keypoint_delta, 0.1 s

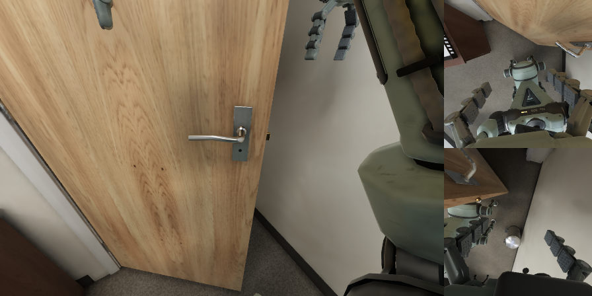R 257 -5 428, 0 100 0, 86 0 51, 116. L -191 -35 190, 0 100 0, 86 0 51, 116. Camera 1166, 0 50 87, 100 0 0

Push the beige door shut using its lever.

L500500500466500480534500520
